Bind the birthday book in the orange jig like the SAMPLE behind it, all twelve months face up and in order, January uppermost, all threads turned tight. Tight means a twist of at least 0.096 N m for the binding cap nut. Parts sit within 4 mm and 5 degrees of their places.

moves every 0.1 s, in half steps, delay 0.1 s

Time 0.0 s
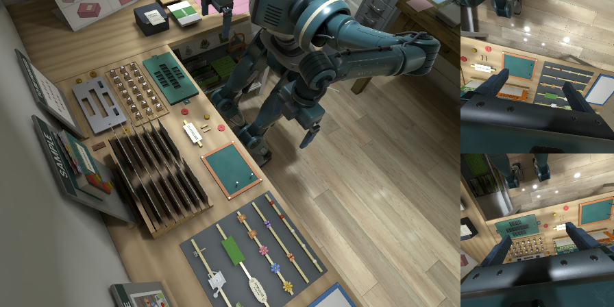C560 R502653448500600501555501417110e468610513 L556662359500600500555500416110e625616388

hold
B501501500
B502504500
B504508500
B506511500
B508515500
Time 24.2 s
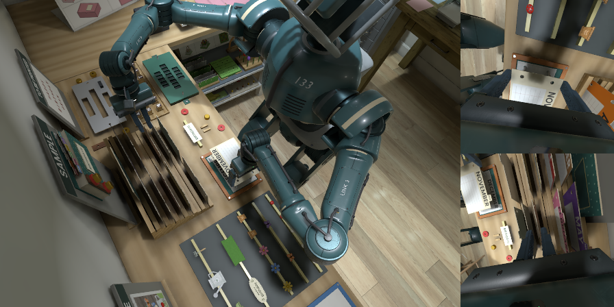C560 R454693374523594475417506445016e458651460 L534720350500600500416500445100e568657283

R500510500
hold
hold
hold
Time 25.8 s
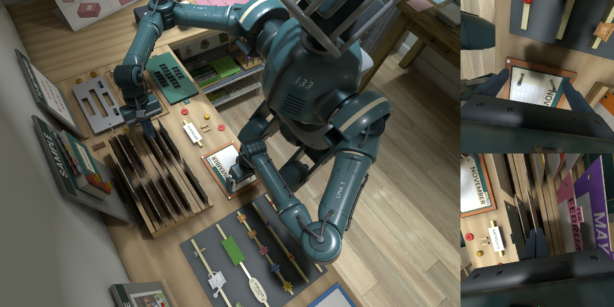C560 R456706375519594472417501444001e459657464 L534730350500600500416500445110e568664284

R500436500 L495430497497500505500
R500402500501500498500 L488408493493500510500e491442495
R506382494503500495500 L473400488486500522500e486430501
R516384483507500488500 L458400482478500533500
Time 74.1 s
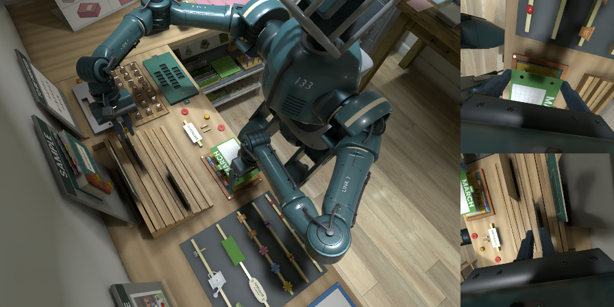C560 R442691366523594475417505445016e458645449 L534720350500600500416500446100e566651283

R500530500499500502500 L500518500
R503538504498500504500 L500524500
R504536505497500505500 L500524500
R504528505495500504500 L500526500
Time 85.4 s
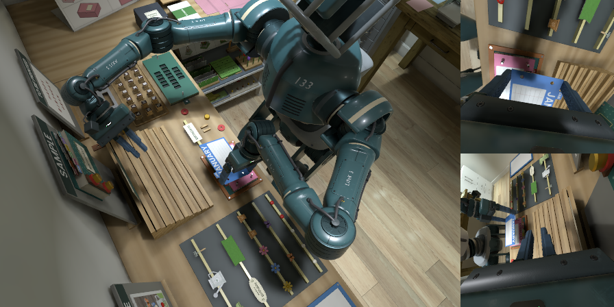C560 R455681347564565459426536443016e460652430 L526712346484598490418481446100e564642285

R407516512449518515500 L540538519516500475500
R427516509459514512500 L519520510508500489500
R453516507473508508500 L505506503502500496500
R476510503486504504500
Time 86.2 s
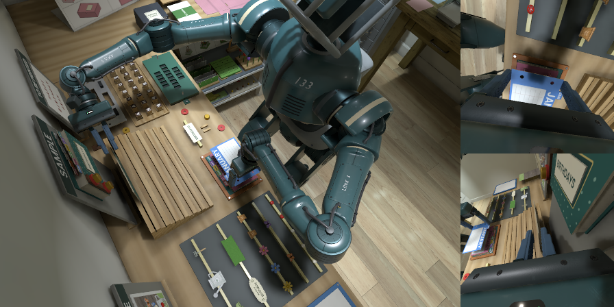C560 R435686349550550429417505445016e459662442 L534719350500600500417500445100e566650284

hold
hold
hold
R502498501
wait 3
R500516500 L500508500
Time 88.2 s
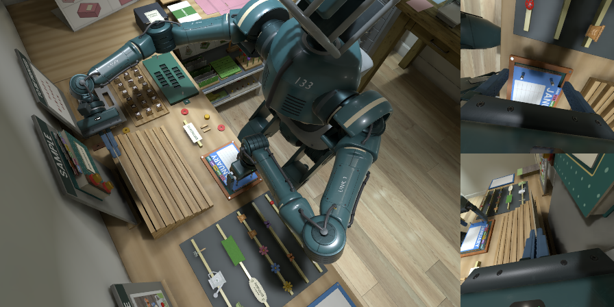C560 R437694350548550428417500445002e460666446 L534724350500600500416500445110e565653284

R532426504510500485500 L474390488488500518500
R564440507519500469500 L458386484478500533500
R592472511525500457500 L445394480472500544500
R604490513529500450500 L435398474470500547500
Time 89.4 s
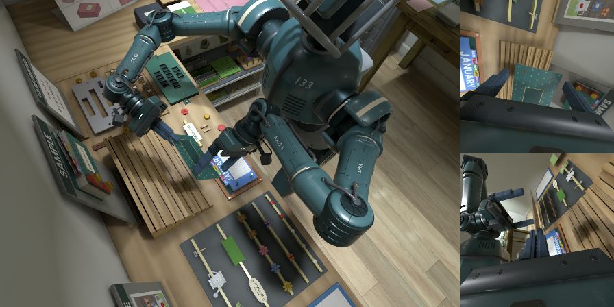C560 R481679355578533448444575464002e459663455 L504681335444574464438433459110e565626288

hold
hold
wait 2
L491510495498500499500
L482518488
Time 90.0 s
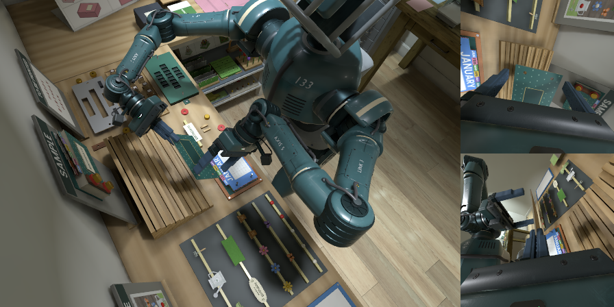C560 R480679355578533448444574464002e459663455 L504681335444574464438433459110e565626288

L483516489498502499500
L490512493498502499488
L496506498500500500500
hold
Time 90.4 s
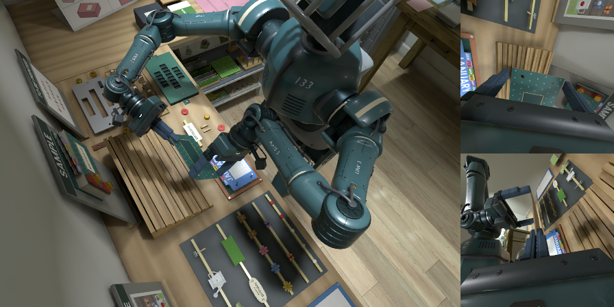C560 R480679355578533448444574463002e459663455 L501685333444574463437433461108e564628287

L500500500
R501500498500500500514
hold
R500500500
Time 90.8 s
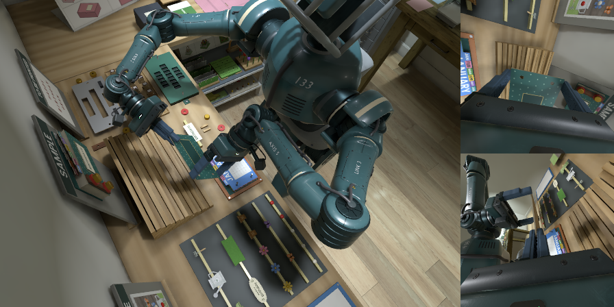C560 R481679355578534448444574463008e459663455 L501685333444574463437433460102e564628287

hold
R496500503 L502502501
R486498513501500503500 L516514509501500498500
R478502529502496508506 L531532519503500495500
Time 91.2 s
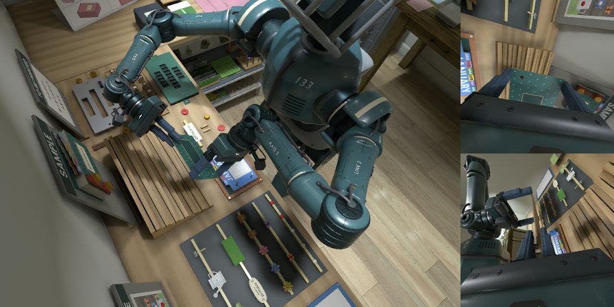C560 R480679355578534448444574463016e459663455 L501685333444574463437433460102e564629287

R487524545507490524500 L551558527513500480500
R503552558513486539509 L569578533524500463500
R511564565518484546500 L579584538529498454500e504538488
R512568566519482549504 L581584539530498453500e506540489
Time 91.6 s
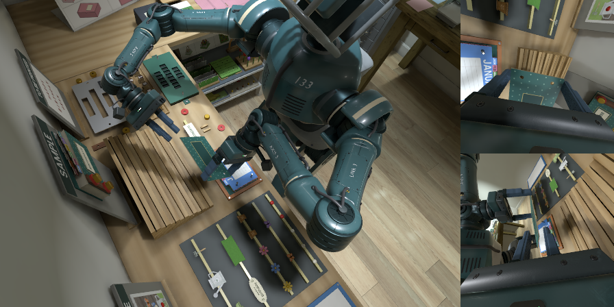C560 R478684364574549455434566463026e459659460 L511697339456585471428447454102e563634286

R511566565517482548500 L577580539530500453500e509546487
R511566565518482546505 L574574535531500455500e513550489
R508564566518482546500 L559558530523500465500
R507564567517482548505 L541540520516498475500
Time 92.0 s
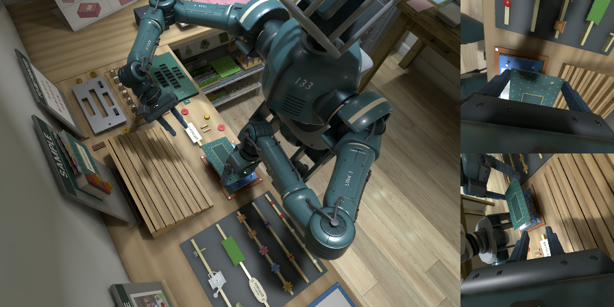C560 R480699379556578472419544461035e460655468 L528714347488599492417486446102e565644284

R506562565517482548500 L519518510
R506560565518482546504 L505506503504500497500
R504558564518484546500 L500500500
R504556561517484545500 L500500500500500500500
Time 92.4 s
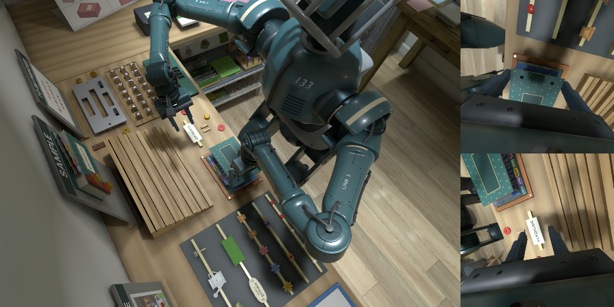C560 R482712393527596489414519453044e462653473 L534720350500600500416500445102e566648284

R502542547512488536500
R503528533508490523500
R500514516505494512500
R500506504503498504503
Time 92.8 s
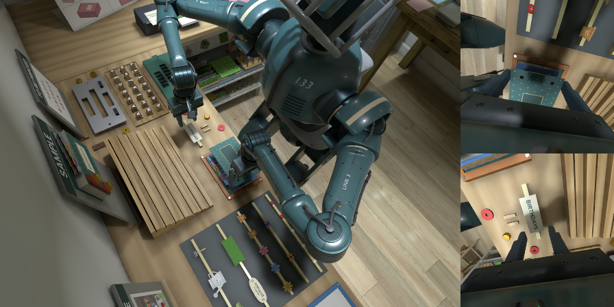C560 R483721404502600499416501446044e463654475 L534720350500600500416500445102e566648284

hold
hold
hold
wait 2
R502512501 L498508499
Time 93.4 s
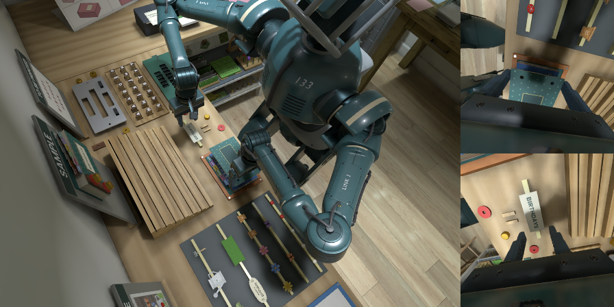C560 R483722404500600500417500445047e462654475 L534720350500600500416500445102e566648284

R502526501 L498516499500502500500
R502538501e498508495 L500520500
R502542501 L500520500
R502532501 L501522498
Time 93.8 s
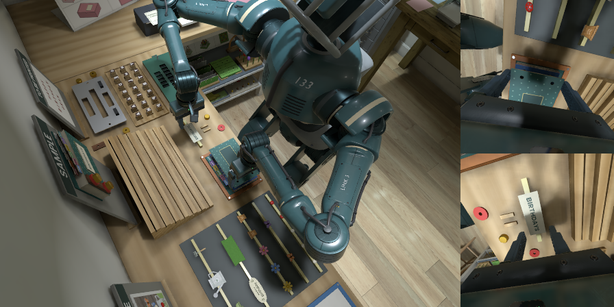C560 R483727405500600500417500445047e462656474 L534722350500600500416500446102e565650284

R502518501 L500524500
R500508500 L500516500
hold
hold
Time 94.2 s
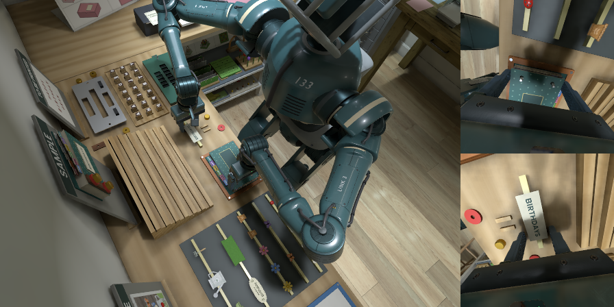C560 R483732405500600500417500445047e462658474 L534727350500600500416500446102e565653284

hold
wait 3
R500500500500500500484 L500500500500500500510
hold
hold
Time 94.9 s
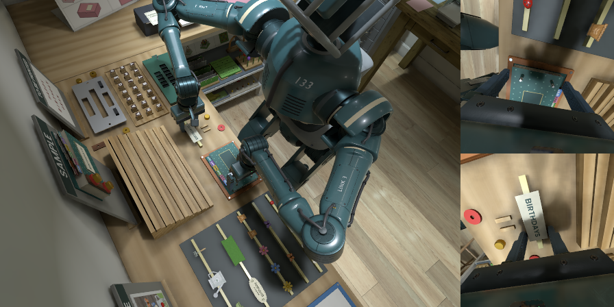C560 R483732405500600500417500445038e462658474 L534727350500600500416500446110e565653284

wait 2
R500500500500500500495
R500498500 L501486498
R500496500502500501500 L502460496
R500494500504500502500 L505446469
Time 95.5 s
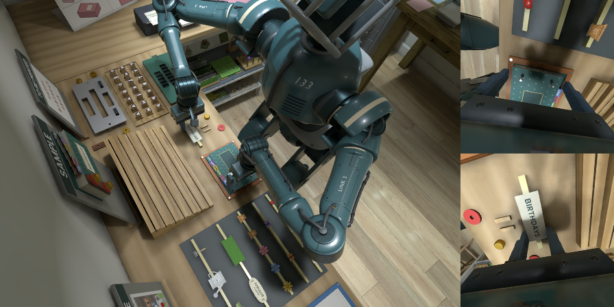C560 R483732405500600500417500445035e462658474 L534726350500600500416500446110e565652284

R500492500504500505500 L514450423
R500488500506500506500 L524462388
R500486500507500504500 L526474376e643482470
R500484500505500503500 L526482371e637488485
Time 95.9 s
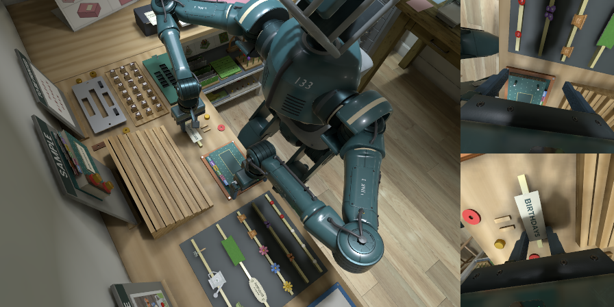C560 R483732405497600504417500445036e461658471 L537715335500600500416500446110e583646278

R500482500504500505500 L525486368e621496499
R504474497504500505500 L526486371e608502506
R508464493502500501500 L526486371e589506512
R528464477499500497500 L522488387e564504512
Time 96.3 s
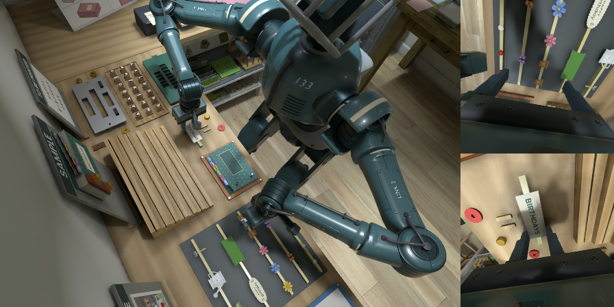C560 R483728405494599508417499445030e460657468 L542712306500600500416500446110e611645277

R538476468497500496500 L514492428
R523490478
hold
L497500501
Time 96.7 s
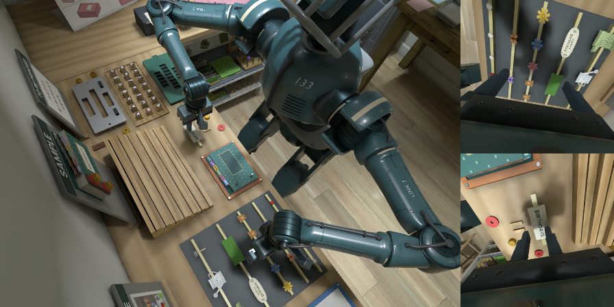C560 R489723400495600507417500445030e459655462 L546710290500600500416500446110e620645279

L498500499500500500500
hold
hold
R490510510496500498507 L500500500
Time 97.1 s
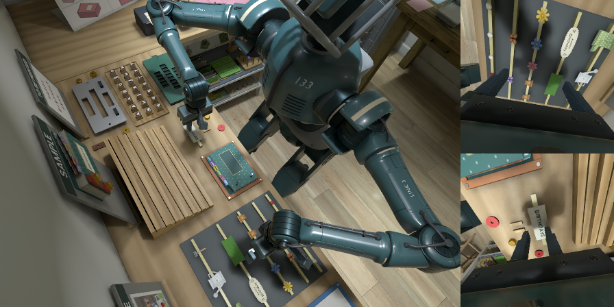C560 R488723400495600507417500445030e459655462 L546710290500600500416500446110e620645279

R479520518493500496516
R474530522489500494500
R475534521489500494500
R483530514
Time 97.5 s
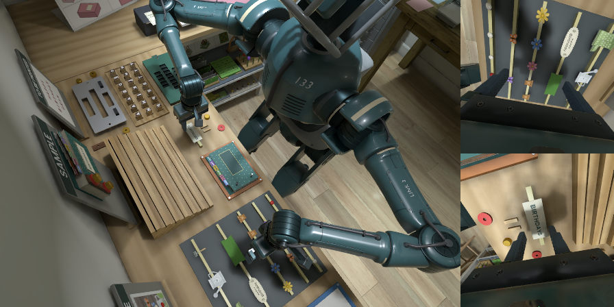C560 R485727403498600502417500445046e461656470 L546710290500600500416500446110e620645279

R495524504
R500514500
hold
hold
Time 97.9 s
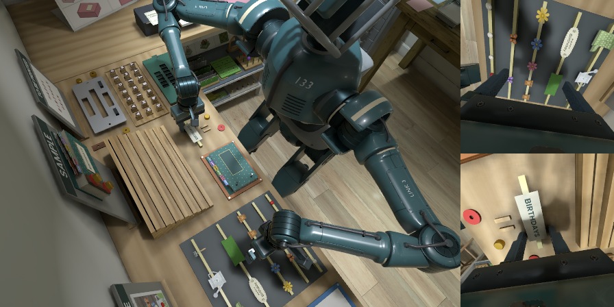C560 R483732405500600500417500445046e462658474 L546710290500600500416500446110e620645279

R500498500500500500485
hold
hold
hold
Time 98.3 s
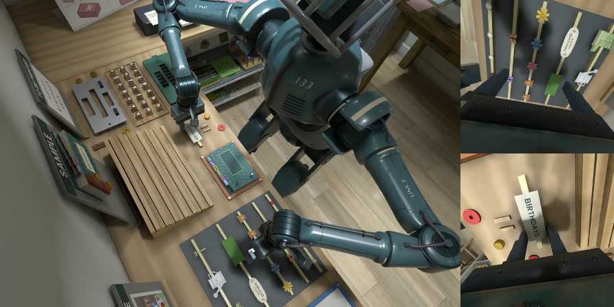C560 R483732405500600500417500445036e462658474 L546710290500600500416500446110e620645279

hold
R500500500500500500495
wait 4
R498500499
hold
hold
hold
R497498501502500501500
hold
R498496499504500502500
R498494499
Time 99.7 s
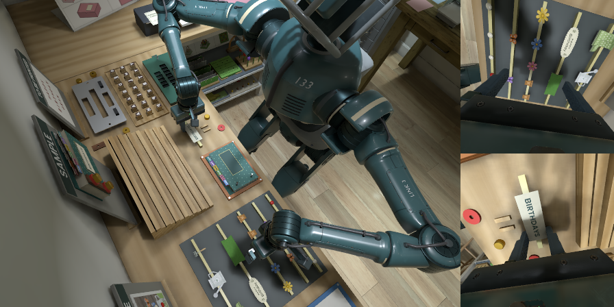C560 R483732405499600501417500445035e462658474 L546710290500600500416500446110e620645279

R498494499502500501500
R498492499502500501500
R498492499504500502500
R500500500500500500500
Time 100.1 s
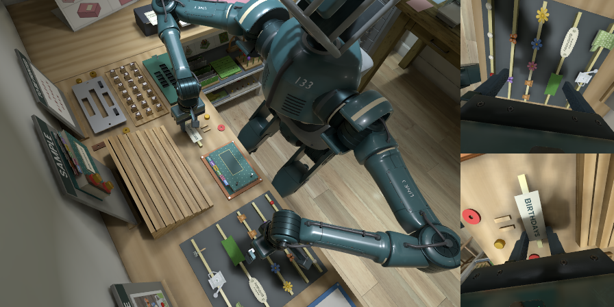C560 R483732405498600503417500445035e462658472 L546710290500600500416500446110e620645279

R499500502
R499500502
R499500502502500501500
hold
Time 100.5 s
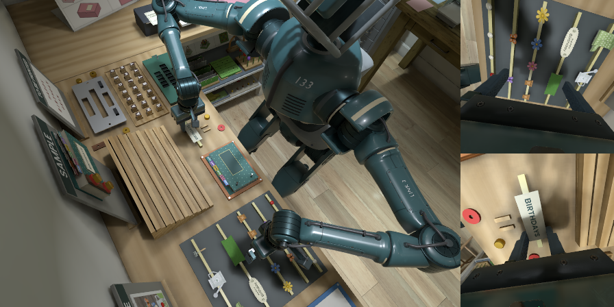C560 R483732405498600503417500445035e462658472 L546710290500600500416500446110e620645279

hold
hold
R500500500502500501500
R500498500
R500496500502500501500
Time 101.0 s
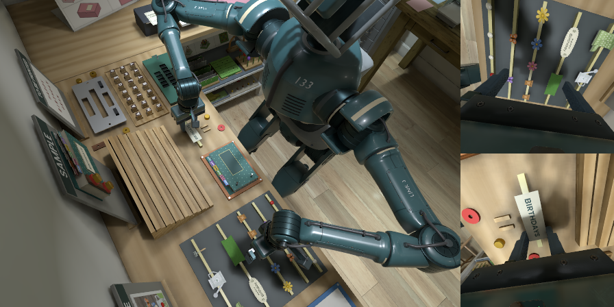C560 R483732405497600504417500445035e462658472 L546710290500600500416500446110e620645279

R500496500
R500496500502500501500
R500496500
R500496500502500501500
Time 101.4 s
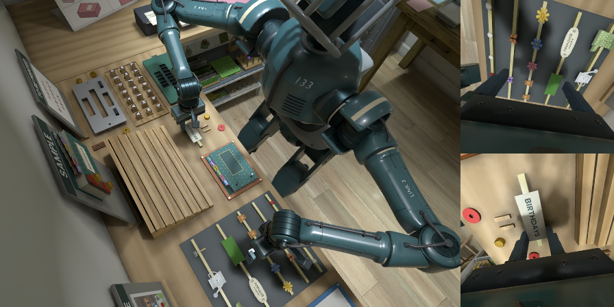C560 R483731405497600505417500445035e461658471 L546710290500600500416500446110e620645279

R500494500504500502500
R500494500504500502500
R500494500504500502500
R500494500504500502500
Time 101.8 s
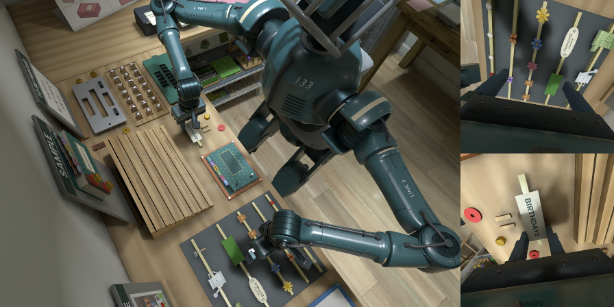C560 R483730405495600507417500445035e461658469 L546710290500600500416500446110e620645279

R500494500504500502500
R500496500
R500498500
hold
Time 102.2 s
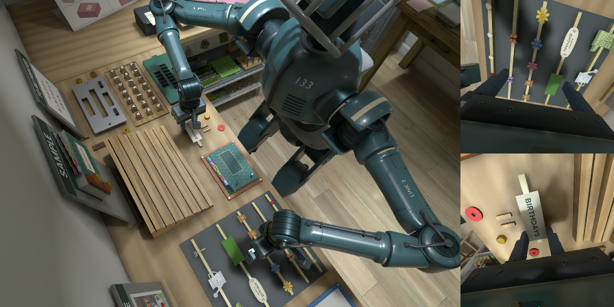C560 R483729405494599509417500445035e461657468 L546710290500600500416500446110e620645279

hold
R500498500
R500496500
R500494500
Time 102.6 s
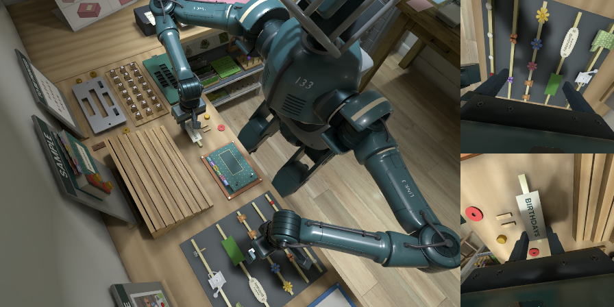C560 R483728405494599509417500445035e461657468 L546710290500600500416500446110e620645279

R501490498
R505478496
R514468487498500499500
R541466461496500498500
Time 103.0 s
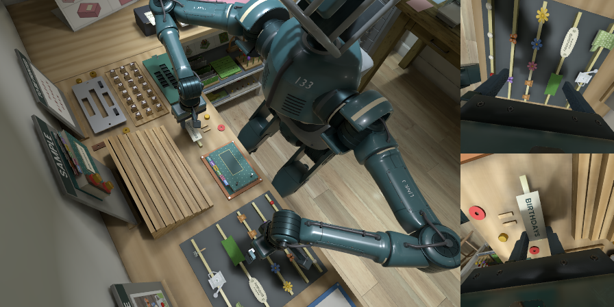C560 R483726405494599509417500445035e460656468 L546710290500600500416500446110e620645279

R569472439496500495500
R584476425496500495500
R586480421495500497500e495502384
R586482421493502496500e504498384
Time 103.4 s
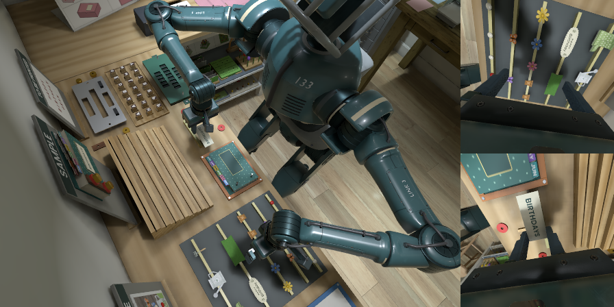C560 R496719393496600506417500445035e458656452 L546710290500600500416500446110e620645279

R584486425494502494500e513504391
R580502427494500494500
R570522438495500497500
R542538464496500498500
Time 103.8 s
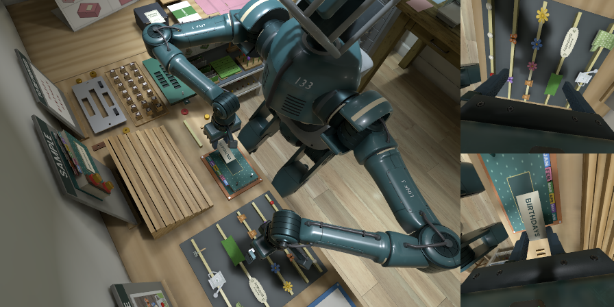C560 R514717377499600503416500445035e461657427 L546710290500600500416500446110e620645279

R513540489496500498500
R498526499
hold
hold
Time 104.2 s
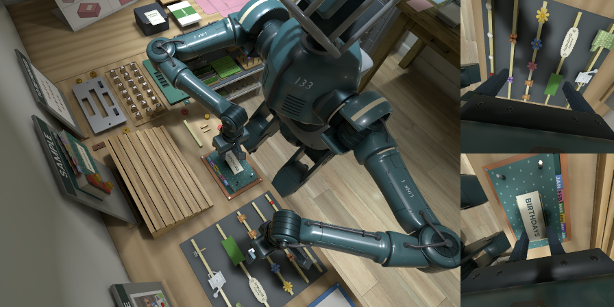C560 R519724372500600500416500446035e464663421 L546710290500600500416500446110e620645279

hold
hold
R500500500
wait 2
R497506510
R493512517
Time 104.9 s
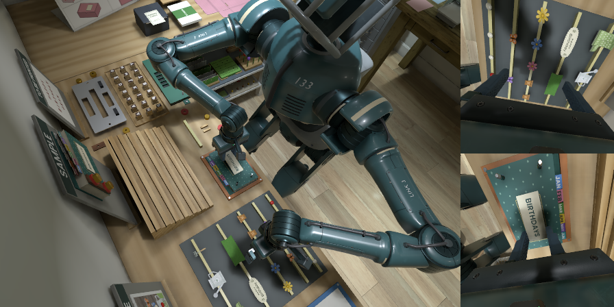C560 R519724372500600500416500446035e464663422 L546710290500600500416500446110e620645279

R493514512
R498512504500500500510
R500508500500500500508
hold
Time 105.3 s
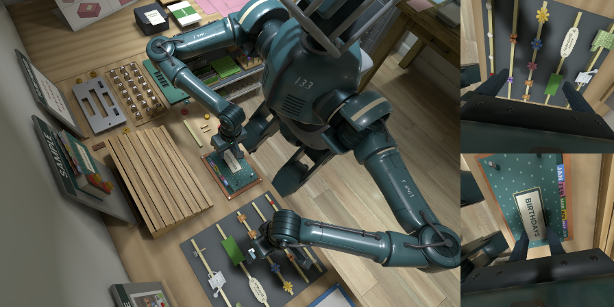C560 R518727374500600500416500446037e463664424 L546710290500600500416500446110e620645279

hold
R500498500500500500493
R500494500
R501490498500500500487
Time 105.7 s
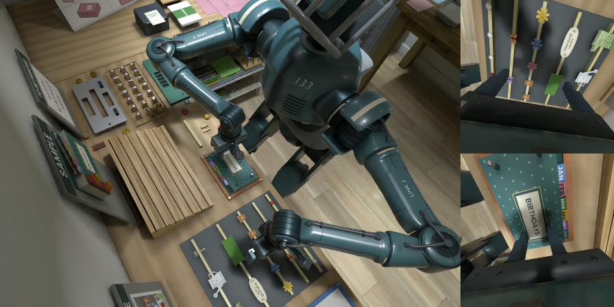C560 R518727374500600500416500446036e463664424 L546710290500600500416500446110e620645279

R501492498
R501496498
hold
hold
